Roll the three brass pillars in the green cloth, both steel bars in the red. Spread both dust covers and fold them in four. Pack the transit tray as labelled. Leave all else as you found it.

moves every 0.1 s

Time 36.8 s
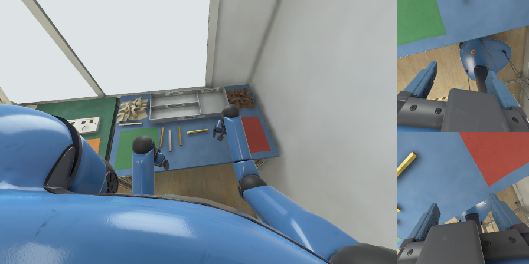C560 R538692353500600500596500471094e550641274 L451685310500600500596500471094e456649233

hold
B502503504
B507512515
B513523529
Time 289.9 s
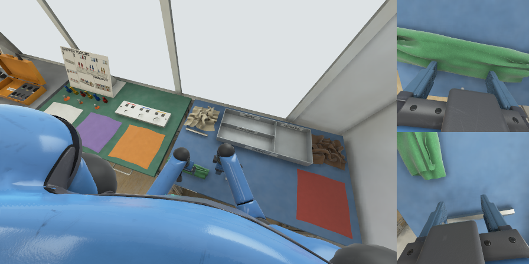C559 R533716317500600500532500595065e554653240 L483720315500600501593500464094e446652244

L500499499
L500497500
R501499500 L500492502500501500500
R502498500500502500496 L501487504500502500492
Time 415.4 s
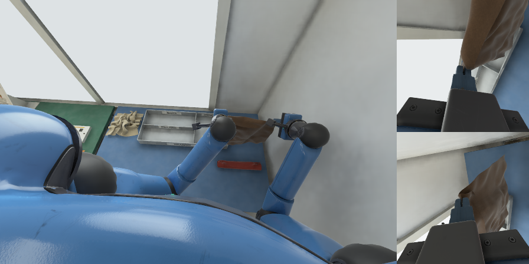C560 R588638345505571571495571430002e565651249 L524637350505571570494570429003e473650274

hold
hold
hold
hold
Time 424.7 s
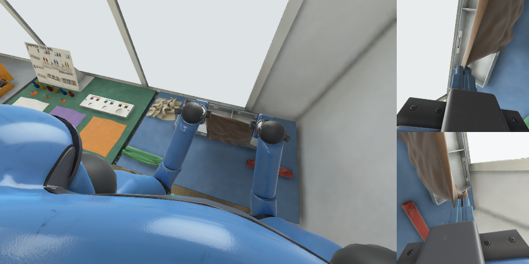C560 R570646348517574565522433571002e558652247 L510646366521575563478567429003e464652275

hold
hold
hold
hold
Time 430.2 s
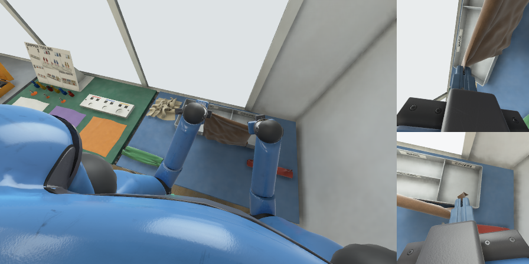C560 R569646348519575564597478497002e558652247 L510646366519574564478567429003e464652275

R500499500504513512500
R500499500504513512500 L499499500
R500499500504514512500
R500500500504514512500
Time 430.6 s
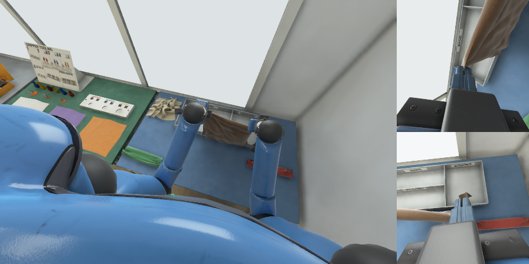C560 R569646348519574564597497475002e558652247 L510646366519575564478567429003e464652275

R500500499503514512500
R500500499503514512500
R500499500504514511500
R500500500504513511500
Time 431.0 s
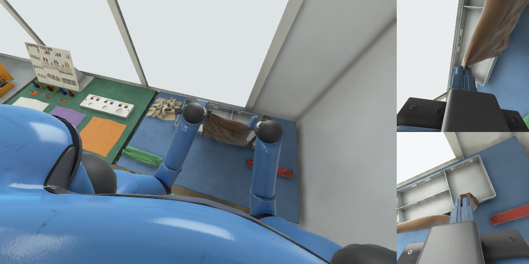C560 R569646348520574564588515456002e557652247 L510646366519575564478567429003e464652275

R501500500504513512500 L499500500
R501499499503514512500
R500499499503514512500
R500500500504514512500
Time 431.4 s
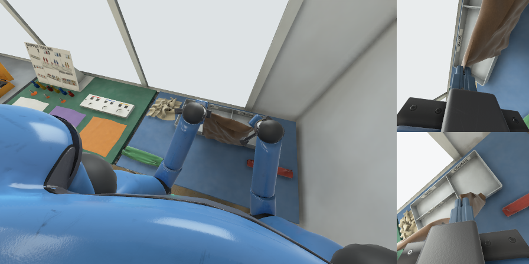C560 R570646348519575564573533440002e558652247 L509646366519574564478567429003e464652275

R500500500504514512500
R500500500504513512500
R500499500504513512500
R501499499503514512500
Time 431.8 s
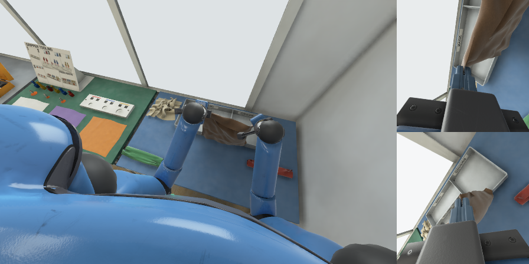C560 R570646348519574564551548429002e558652247 L509646366519575564478567429003e464652275

R501500499503514511500 L499500500
R500500500504514511500
R500500500504514512500
R500500500504514512500
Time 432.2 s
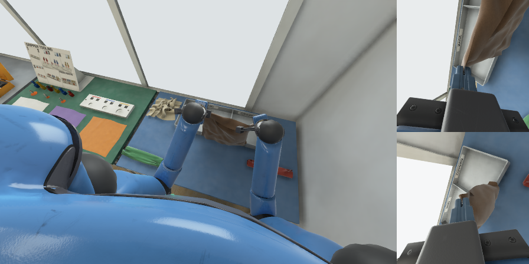C560 R570646348519574564525559424002e558652247 L509646366519575564478567429003e464652275

R500500500503513512500
R500500499503513512500
R501499499504514512500
R501499500504514511500 L499499500
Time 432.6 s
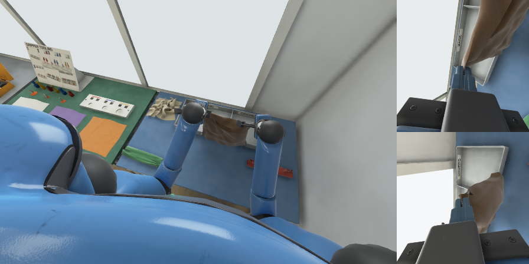C560 R570646347519574564498566425002e558652247 L509646366519575564478567429003e464652275

R500499500503512510500
R500500500503510509500
R500500500502507507500
R500500499501504504500
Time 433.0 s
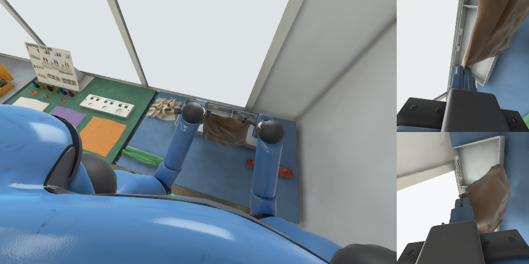C560 R570646348519574564480567428002e558652247 L509646366519575564478567429003e464652275

hold
R500499500500501500500
hold
R500500500
hold
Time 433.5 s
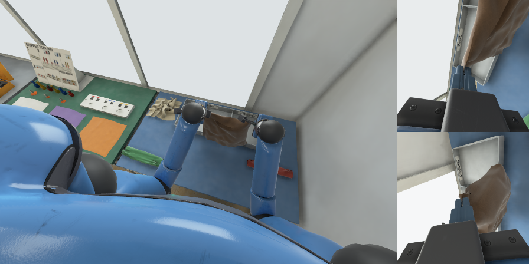C560 R570646347519575564478567429002e558652247 L509646366519575564478567429003e464652275

hold
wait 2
R500501499 L499501499
R500503498 L499503499
R500506497 L498506498
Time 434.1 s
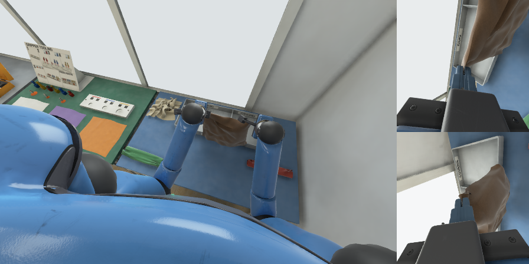C560 R570647347519574564479567429002e558652246 L509647366519574564478567429003e463652275

R500508497499500501500 L498508497499500500500
R501509496 L497509497
R501508496 L497509497499500500500
R501506497 L498507498
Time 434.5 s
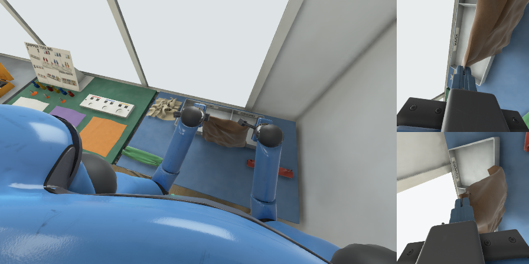C560 R571651346519575563478566428002e558652243 L507651365519575563478566428003e462652272

R500504498 L499504499
R500502499
hold
hold
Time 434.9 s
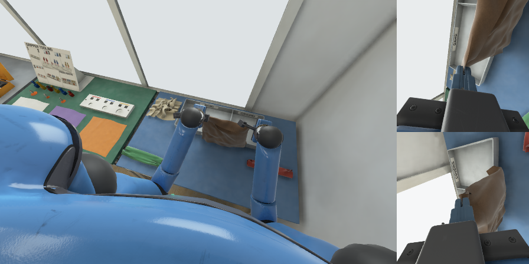C560 R571652345519575563478566428002e558653242 L507652364519575563478566428003e461653271

hold
hold
hold
hold
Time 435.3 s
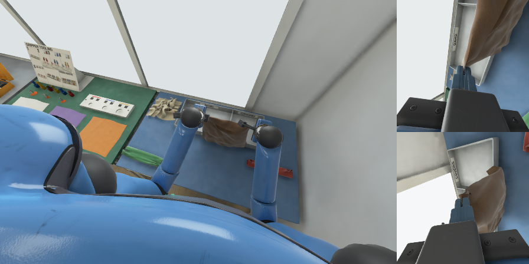C560 R571652345519575563478566428002e558653242 L507652364519575563478566428003e461653271

R500501500499500500500 L500502500
R500504499 L500504499499500500500
R499507499499500500500 L499507498
R499511498498500501500 L499510498498500501500
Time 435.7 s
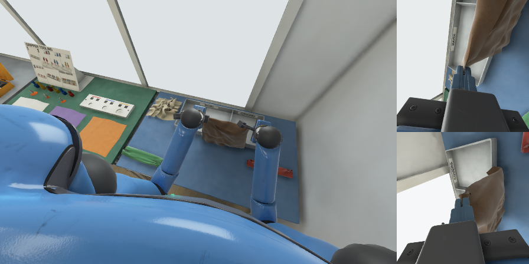C560 R570654345519576562478565427002e558653242 L507654364519576562478565427003e461653271

R499514496498500501500 L499514496497500501500
R499517494497500501500 L499517495497500501500
R497518492496500501500 L498518492497500501500
R497518490496500501500 L497518489496500501500
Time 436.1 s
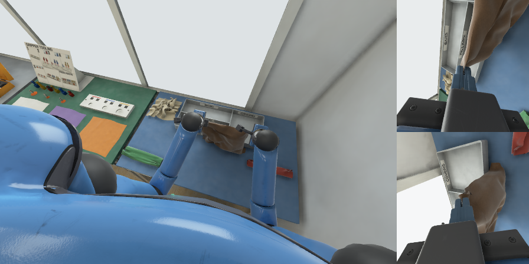C560 R570662342517580558477560424002e558653238 L506662361517580558477561424003e459653268

R496519487496500502500 L496519487496500501500
R495518484496500502500 L495518485496500501500
R495518483495500501500 L495518483495500502500
R494518482495500501500 L495518482494500502500
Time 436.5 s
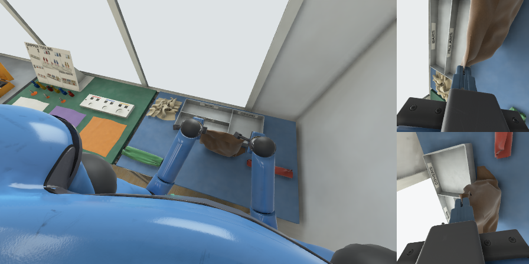C559 R568670335516584552476555420002e558653233 L504670355515584552476555420003e456653263

R494519482494500502500 L495519482494500502500
R494519482493500502500 L495519482494500502500
R495519481493500502500 L494520481493500502500
R494519481493500503500 L494520481492500502500
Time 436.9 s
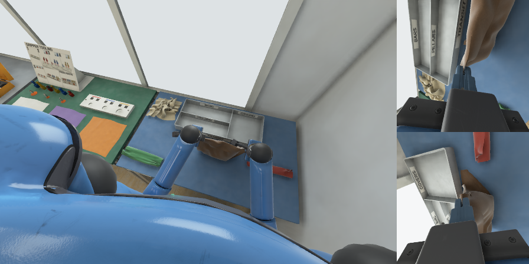C560 R565679327513589544475546415002e557653227 L502679346513589544475546415003e453653258

R494520481493500503500 L494519481492500502500
R494520481492500502500 L494519481493500502500
R494519481492500502500 L494520480493500502500
R494519481493500502500 L494520481492500502500
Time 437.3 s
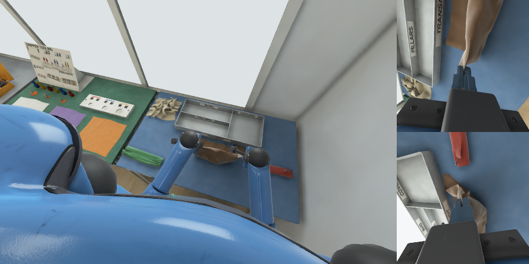C560 R563687319510594533473535410002e557653223 L499688338510594534473535410003e450653254

R494519481493500502500 L494519481492500502500
R494519481493500502500 L494519481493500502500
R495519482493500503500 L495518482493501502500
R495519482493500503500 L495518482493501502500
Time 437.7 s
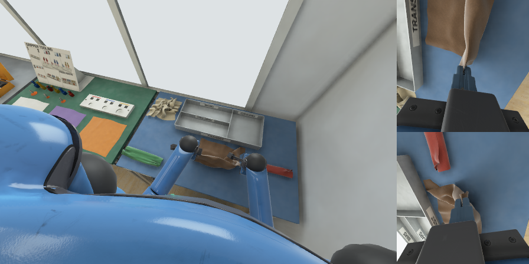C559 R560696311506597523472524407002e558653219 L497696330507597523472524407003e448653251

R495518482493500502500 L495519482493500502500
R494518483493500502500 L495518483494500502500
R494518483493500502500 L495518483494500502500
R495517483494500502500 L495518483493500502500
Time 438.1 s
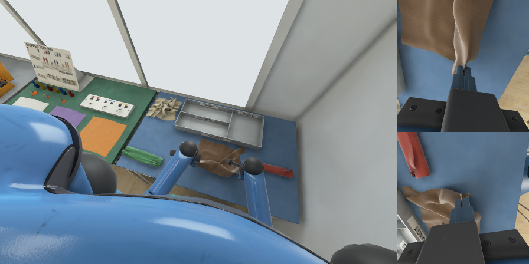C560 R558704303504599513471514405002e558653216 L495704322504599514471514405003e446652249

R495517484494500502500 L495517483493500502500
R495516484494500502500 L495516485494500502500
R496514486495500501500 L496514487495500502500
R497511490496500501500 L497510490496500501500
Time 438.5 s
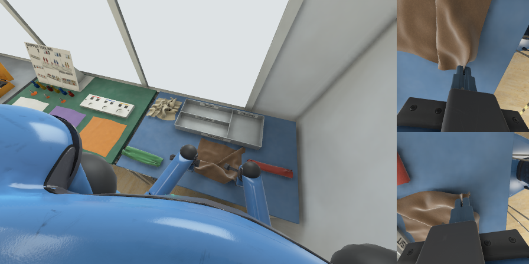C559 R556711297502600505471506404002e558652214 L493711316501600505471505404003e445652248

R498507493497500501500 L498507493
R499504496 L499504496498500500500
L499502497
hold
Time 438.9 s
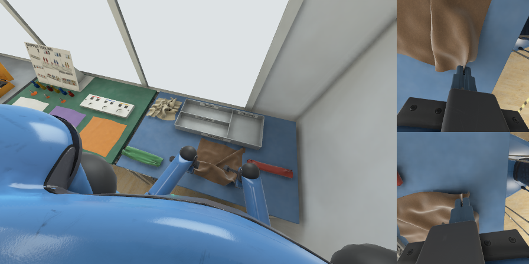C560 R555713295501600503471504404002e558652213 L492713314501600503471503404003e445652247

hold
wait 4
R500500498 L499500499
R500501495499500500500 L498501497
R500502492498500501500 L496502494499500501500
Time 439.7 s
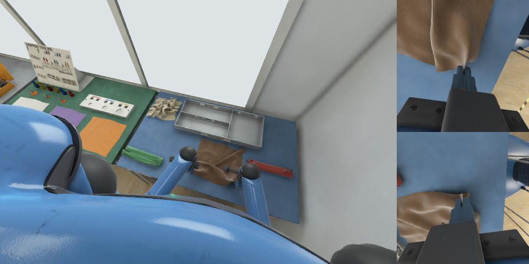C560 R555713294501600503471503404002e558652212 L492713313501600503471503404003e445652246

R499502489498500501500 L494502491498500501500
R499503487498500501500 L493503488497500501500
R498504485497500501500 L493504487497500501500
R498505484495500501500 L493505486496500501500
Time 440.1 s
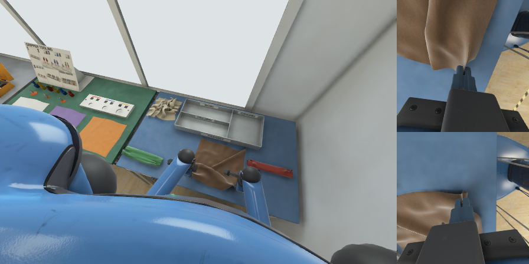C559 R555714289499600499471499404002e558651209 L489715309500600499471499404003e443651244

R497505485495500501500 L494505485495500502500
R497505487495500502500 L495505487494500502500
R497504489495500502500 L496504489495500501500
R498503492496500501500 L497503492497500501500
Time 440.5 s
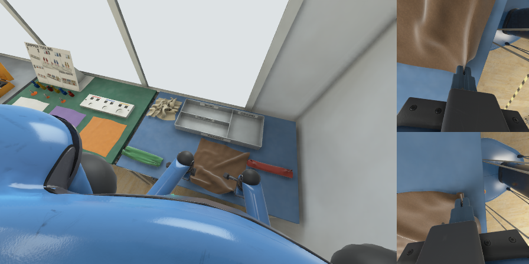C559 R554717283497600492471491405002e558651208 L487717303498600492471491405003e442651243

R498502494 L498502495498500501500
R499501497499500500500 L499501497
hold
hold
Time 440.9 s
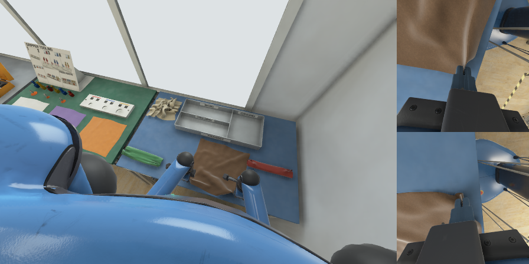C559 R553717281497599490471489405002e558651208 L486717302497599490471490405003e442651243

hold
R501501500 L501501500
R503503500 L502503500
R505506500 L504506501
R507508500501500500500 L505508501
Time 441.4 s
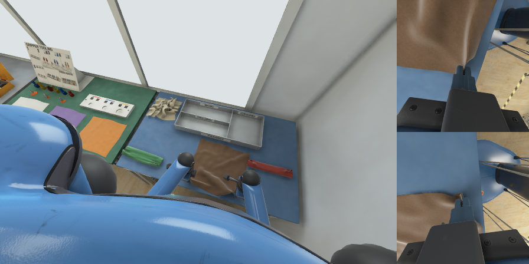C559 R555719281497599490471489405002e558651208 L487719302497599490471490405003e442651243

R507509501503500499500 L505509502503500499500
R506509502505500498510 L505509503505500498510
R504508502506500498505 L503508502506500498504
R503507501506500498514 L501506501506500498514
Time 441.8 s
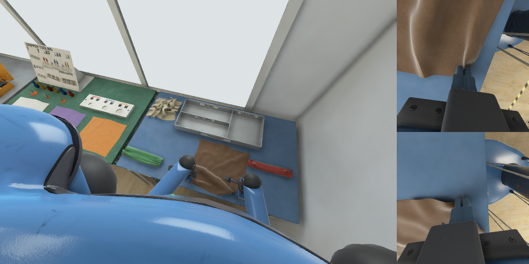C560 R557722282499600496471496404002e557650205 L489723303499600496471496404003e441651243

R501505499504500499500 L500504499
R499503496502500500520 L499501497502500499526
R498501495 L499500495
R498500494500500500515 L498500494500500500518
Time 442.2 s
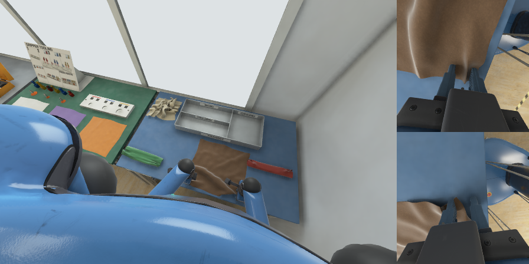C560 R557724281499600500471500404028e557649202 L489724301500600500471500404029e438650241

R498499494 L498500493
R499499494 L499500494
R499500495 L499500496
L499500498
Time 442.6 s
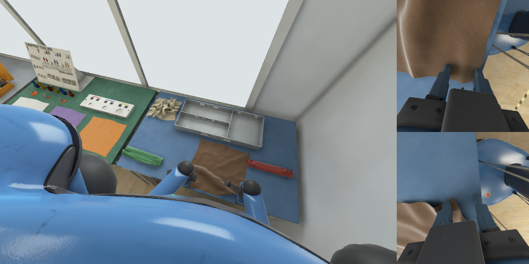C559 R556724278499600500471500404043e558649200 L488724299500600500471500404044e437649240

hold
R500500500
hold
hold
R500497500 L500497500
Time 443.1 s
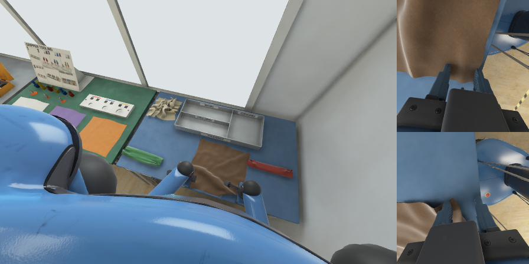C560 R556724278499600500471500404043e558649200 L488724299500600500471500404044e437649240

R500494500 L500494500
R501490501 L500490500
R502487501 L499487501
R503484501500499500500 L499484503500499500500
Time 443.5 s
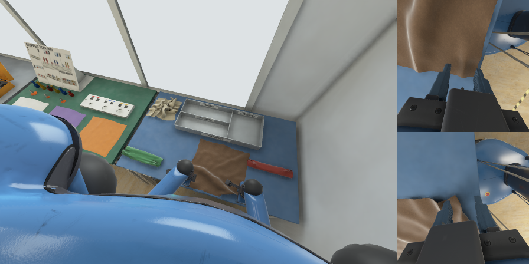C560 R557719278499600500471500404043e558649199 L488719299500600500471500404044e436649239

R504482502500497500500 L498483504500497500500
R507484503500494500500 L496484507500495500500
R510487504500491500500 L494487509500493500500
R513491505500488499500 L493490511500491500500
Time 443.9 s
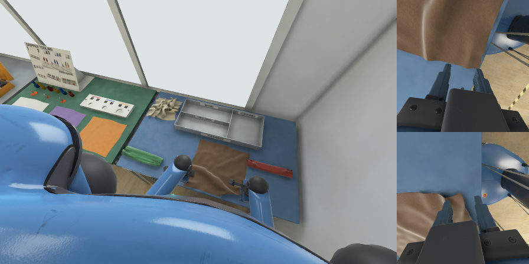C559 R560712280499600500482500402043e556649200 L486713303500600500480500402044e438649238

R515493506500485499505 L492493512500490500504
R516494506500484500500 L491494513500489501500
R516494506500484500510 L490494513500488501510
R515494505500484500500 L490493514500488500500
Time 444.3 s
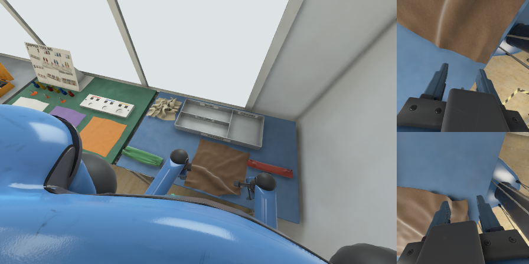C560 R567710282499600500506500400053e553650203 L482710308500600500497500400054e442650239

R515494505500484500500 L491494514500488500500
R516494505500485499500 L491494513500488500500
R516494505500485499500 L491494512500488500500
R513495505500486500500 L492495511500490501500
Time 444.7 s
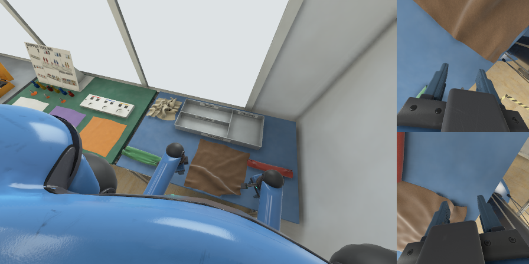C559 R574707285500600500529501404053e551651208 L478707314501600500515499401054e446651240

R511496504499489500500 L493496509500492501500
R508497503499493499500 L495497507500494500500
R505498502500496499500 L498498504501496500500
R502499500500498500500 L499499502
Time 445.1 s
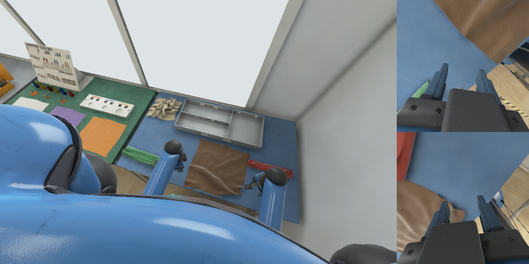C560 R577706286500600500539500408053e551651210 L476706316500600500523500403054e447651242

R500499500 L499499500500500500500
hold
hold
R495501499
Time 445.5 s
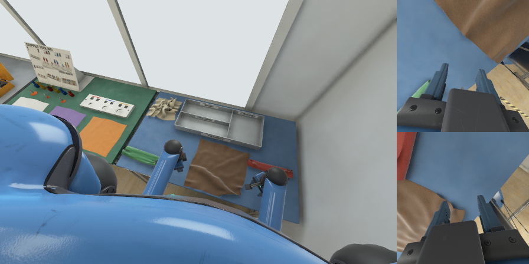C559 R577706286500600500539500408053e551651211 L476706317500600500523500403054e447651242

R489503498500500500493
R480506496
R472508495501500500487
R469509494
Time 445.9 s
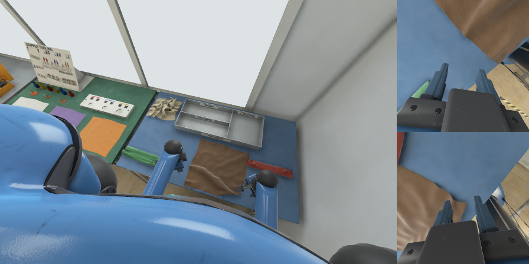C560 R567709284500600500539500408040e553650206 L476706317500600500523500403054e447651242

R470509494
R477507495
R486504497
R494502499
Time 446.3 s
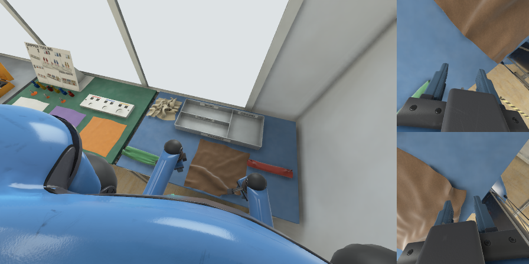C559 R558712282500600500539500408040e557650202 L476706317500600500523500403054e447651242

hold
L500500500
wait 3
R499499501
hold
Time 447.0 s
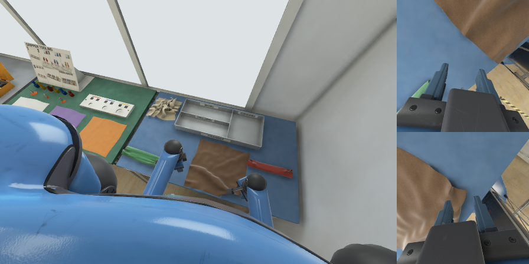C559 R558712282500600500539500408040e557650202 L476706317500600500523500403054e447651242

hold
hold
R500501501
R500503502500502500484
R501506502500504500500
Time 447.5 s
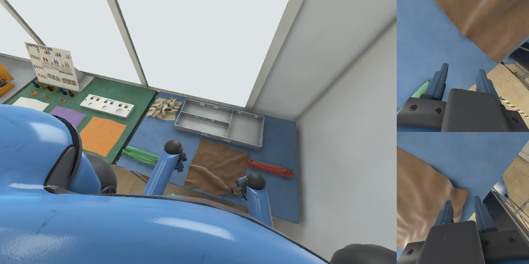C559 R558713283500600500537500407038e557650203 L476706317500600500523500403054e447651242

R501509503500506500471
R501510504500507500500
R501510504500507500483
R501511503500506500500
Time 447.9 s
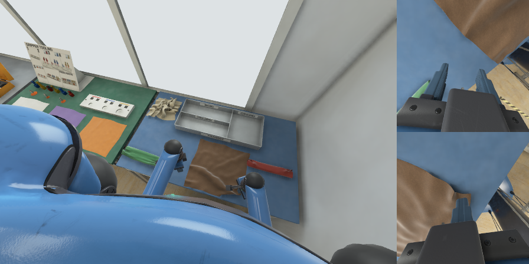C560 R559717285500600500527500404000e557650205 L476706317500600500523500403054e447651242

R501512503500505500500
R501511502500504500500
R500511501
R500509500500501500500
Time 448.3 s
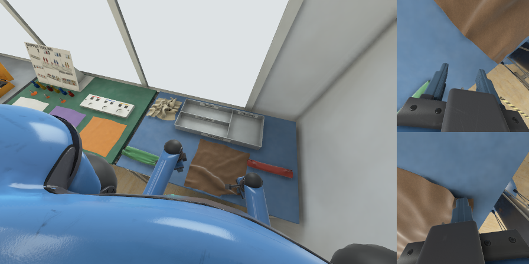C560 R559722285500600500523500403000e557651206 L476706317500600500523500403054e447651242

R500506500
hold
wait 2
R500500500
R500501500
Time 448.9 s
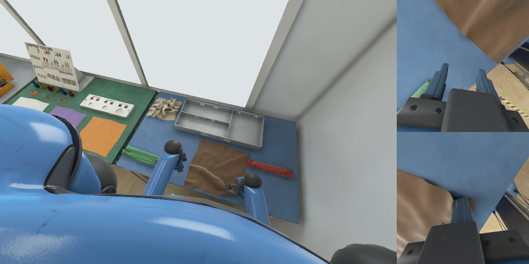C559 R559723285500600500523500403000e557651207 L476706317500600500523500403054e447651242

hold
R500501500
R500501500
R500501499
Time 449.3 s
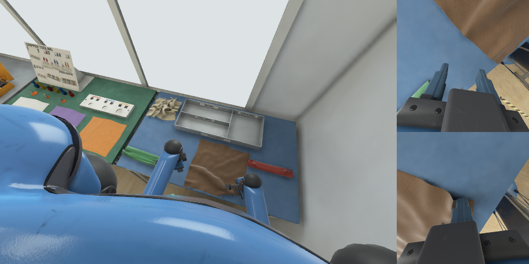C560 R559724285500600500523500403000e557651207 L476706317500600500523500403054e447651242

R500502498
R500502495
R500502491
R500501488
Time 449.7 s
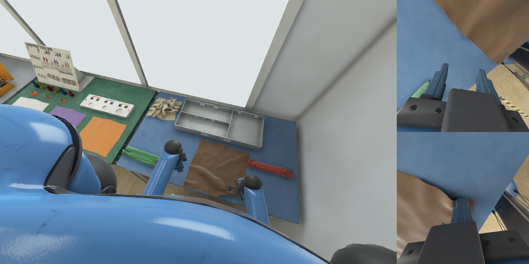C560 R559724284500600500523500403000e557650205 L476706317500600500523500403054e447651242

R500501486
R499502485
R499501486
R500501487
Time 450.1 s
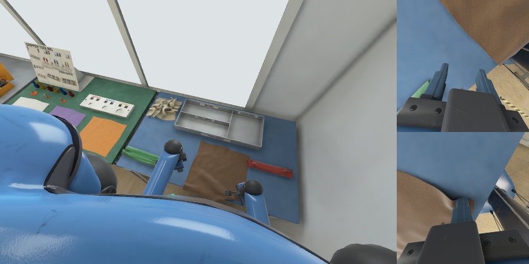C559 R559724278500600500523500403000e557649200 L476706317500600500523500403054e447651242

R500502489
R500501492
R500501495
hold
